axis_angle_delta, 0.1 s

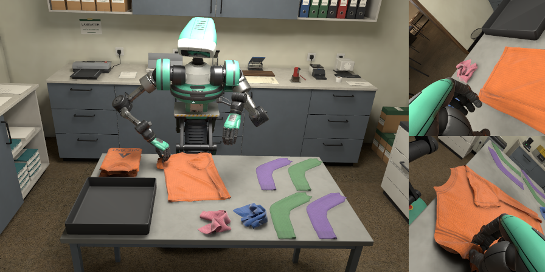R 364 -197 37, 1 0 -100, 10 100 0, 0, tips 17 45 121, 22 59 126, 4 56 125, -12 51 122, -28 53 110. L 501 142 225, -4 2 -100, -90 43 5, 37, tips 15 -21 125, 21 -73 125, 4 -73 125, -13 -73 122, -28 -75 110. Base. Camera 2068 -86 1012, -90 6 -44, 5 100 3

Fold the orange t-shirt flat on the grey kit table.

right position: -0.1 1.6 1.4; rotation: 0.15 0.16 0.98 0.3; thumb: 0.1 2.0 -1.0; index: -0.2 -1.8 -0.7; middle: 0.1 -0.7 -0.3; ring: 0.0 0.0 0.0; little: 0.0 0.0 0.0
left position: 0.0 0.0 0.0; gripper: 3.6; thumb: 0.0 0.0 0.0; index: 0.0 0.1 0.0; middle: 0.0 0.1 0.0; ring: 0.0 0.1 0.0; little: 0.0 0.1 0.0
base: 0.0 0.0 0.0
